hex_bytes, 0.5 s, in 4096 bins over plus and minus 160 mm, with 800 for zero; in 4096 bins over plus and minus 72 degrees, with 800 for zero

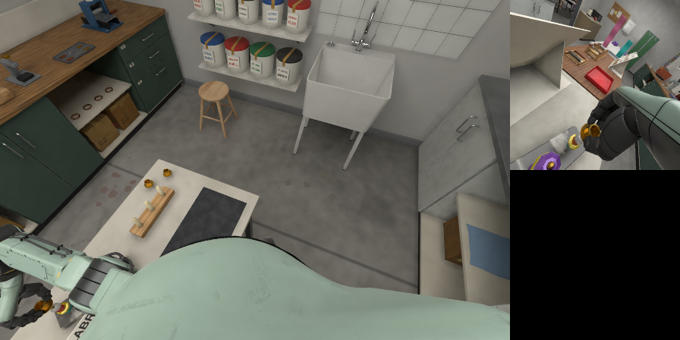R -651 794 46, 0 100 0, -30 0 -95, 23, tips 21 34 148, 31 75 150, 8 76 150, -13 51 67. Base. Camera 953, 0 83 56, 100 0 0

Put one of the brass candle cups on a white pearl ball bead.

80F80D87B7F67FF7F3EEB800800800800800800800800800800800800800800800
